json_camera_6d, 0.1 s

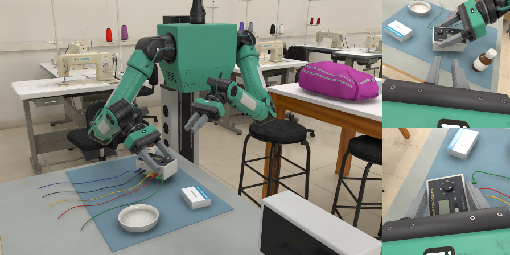R -88 105 1066, 66 73 -17, -53 28 -80, 70. L 0 2 1158, -58 67 -45, -74 -22 63, 22. Camera 499, 0 -95 -32
{"right": {"position": [-0.088, 0.105, 1.066], "rotation": [0.538, -0.620, -0.571, -0.526, 0.282, -0.802], "gripper": 0.070}, "left": {"position": [0.000, 0.002, 1.158], "rotation": [-0.327, -0.706, -0.628, -0.745, -0.217, 0.631], "gripper": 0.022}}

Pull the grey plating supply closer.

{"right": {"position": [-0.066, 0.109, 1.076], "rotation": [0.553, -0.631, -0.545, -0.489, 0.284, -0.825], "gripper": 0.060}, "left": {"position": [0.000, 0.002, 1.158], "rotation": [-0.327, -0.706, -0.628, -0.744, -0.217, 0.632], "gripper": 0.022}}
